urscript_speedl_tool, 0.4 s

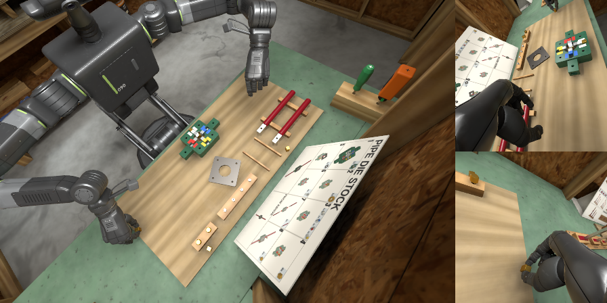R -373 707 47, 0 100 1, 27 1 -96, 3, tips 15 32 125, 16 56 126, 6 44 74, -10 41 66, -22 39 60. L 24 612 517, 0 100 0, 17 0 99, 21, tips 15 -22 124, 15 -73 126, 6 -43 74, -10 -40 66, -22 -39 59. Base. Camera 742, -9 91 40, 99 10 0

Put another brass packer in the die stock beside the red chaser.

speedl(in_tool([0.000, 0.000, -0.041, 0.00, 0.00, 0.00]), a=5) # right
rq_move(254) # right
set_thumb([0.002, 0.022, -0.005]) # right
set_index([0.003, -0.016, -0.005]) # right
set_middle([0.001, 0.001, -0.013]) # right
set_ring([0.000, 0.000, -0.012]) # right
set_little([0.004, 0.000, -0.010]) # right
speedl(in_tool([0.000, 0.000, 0.000, 0.00, 0.00, 0.00]), a=5) # left
rq_move(199) # left
set_thumb([0.000, 0.000, 0.000]) # left
set_index([0.000, 0.000, 0.000]) # left
set_middle([0.000, 0.000, 0.000]) # left
set_ring([0.000, 0.000, 0.000]) # left
set_little([0.000, 0.000, 0.000]) # left
set_base([0.000, 0.000, 0.000])
